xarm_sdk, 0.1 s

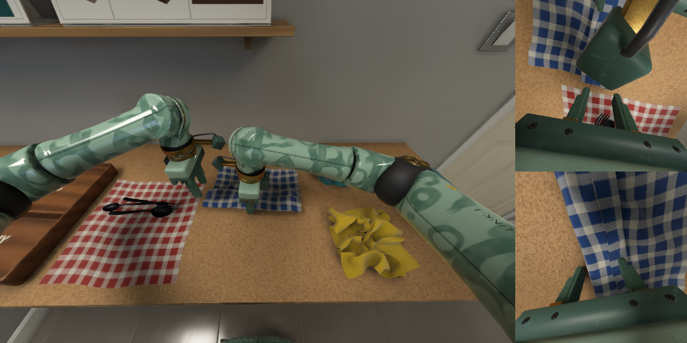R 488 19 842, 6 2 -100, 100 -7 6, 58. L 497 160 894, 0 -8 -100, -100 4 0, 39. Base. Head 0 46. Camera 195 0 1265, 70 0 -72, 0 -100 0
right.set_servo_cartesian([487.9, 18.6, 841.7, 176.8, -1.2, 86.0])
right.set_gripper_position(448)
left.set_servo_cartesian([496.8, 160.3, 894.3, 179.9, -4.8, -92.2])
left.set_gripper_position(301)
base.move(0.0, 0.0, 0.0)
head.move(0.0, 45.8)

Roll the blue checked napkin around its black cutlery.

right.set_servo_cartesian([488.5, 18.7, 838.1, 176.8, -1.2, 86.0])
base.move(-0.1, -0.1, 0.0)
